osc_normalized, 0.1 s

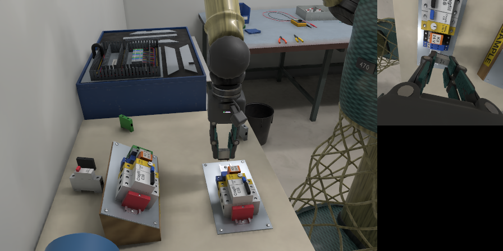R 616 40 105, 0 -1 -100, 95 -30 0, 27. Base. Camera 858 577 553, -23 -80 -55, -96 29 -2

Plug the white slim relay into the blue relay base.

[-0.016, 0.012, -0.054, 0.005, -0.003, 0.036, 0.71, 0.000, 0.000, 0.000]
